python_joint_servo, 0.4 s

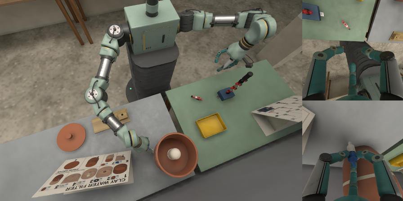R joints 76 35 -79 65 -115 81 93, 659 -218 94, 21 30 -93, -5 95 30, 23, tips 0 -18 146, 14 10 146, -19 14 148. L joints 111 64 -79 111 -105 130 -41, 385 292 374, -4 -25 -97, 66 -74 16, 52, tips 0 34 147, 29 -17 147, -29 -17 146. Torso joints 323. Base. Camera 721 -236 1008, -36 14 -92, 30 95 3
right.servo_j([1.320, 0.606, -1.375, 1.137, -2.011, 1.408, 1.629])
right.gripper.move(0.023)
right.move_thumb(0.000, -0.018, 0.146)
right.move_index(0.014, 0.010, 0.146)
right.move_middle(-0.019, 0.014, 0.148)
left.servo_j([1.945, 1.111, -1.381, 1.929, -1.841, 2.273, -0.709])
left.gripper.move(0.052)
left.move_thumb(0.000, 0.034, 0.147)
left.move_index(0.029, -0.017, 0.147)
left.move_middle(-0.029, -0.017, 0.146)
torso.move(0.323)
base.move(0.000, 0.000, 0.000)

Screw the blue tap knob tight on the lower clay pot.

right.servo_j([1.238, 0.592, -1.211, 1.135, -2.142, 1.491, 2.668])
right.gripper.move(0.007)
right.move_thumb(0.000, -0.012, 0.144)
right.move_index(0.007, 0.008, 0.142)
right.move_middle(-0.006, 0.000, 0.140)
left.servo_j([1.934, 1.115, -1.379, 1.937, -1.840, 2.261, -0.702])
left.move_thumb(0.000, 0.034, 0.146)
left.move_index(0.030, -0.017, 0.147)
torso.move(0.328)
